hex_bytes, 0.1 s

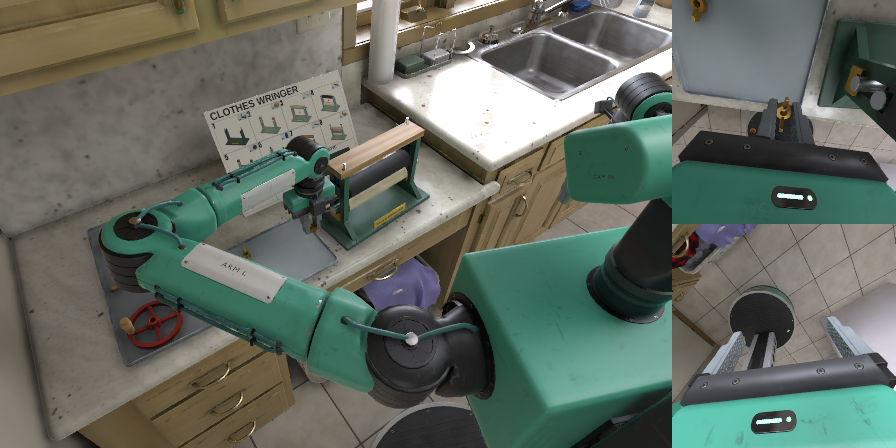R 516 577 624, 0 100 0, 98 0 20, 110. L -62 737 682, 0 100 0, 83 0 55, 18. Base. Camera 856, 0 73 68, 100 0 0

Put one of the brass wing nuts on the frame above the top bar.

8008008008008008000007988616F77FE7F5767DD8800800800
